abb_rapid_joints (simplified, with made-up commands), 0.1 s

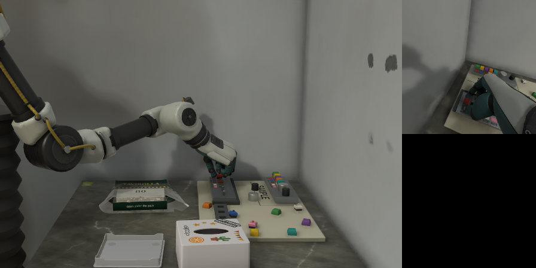R joints 25 5 77 -6 -56 57, 624 -284 42, 33 33 -88, 70 -72 0, 5, tips 15 32 125, 15 60 126, 7 44 70, -10 40 62, -22 40 57. Torso joints 345. Camera -384 -1154 411, 72 67 -19, 68 -73 1
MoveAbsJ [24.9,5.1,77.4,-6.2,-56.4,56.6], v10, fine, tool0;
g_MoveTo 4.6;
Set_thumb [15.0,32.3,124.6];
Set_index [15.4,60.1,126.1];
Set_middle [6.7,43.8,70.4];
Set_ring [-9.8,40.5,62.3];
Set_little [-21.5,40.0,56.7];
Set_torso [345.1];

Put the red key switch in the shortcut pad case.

MoveAbsJ [24.9,5.1,77.2,-6.2,-56.1,56.6], v20, fine, tool0;
g_MoveTo 0.0;
Set_thumb [15.2,35.4,123.9];
Set_index [15.6,57.4,125.5];
Set_middle [6.6,43.8,70.3];
Set_ring [-9.8,40.5,62.9];
Set_little [-21.3,40.0,56.7];
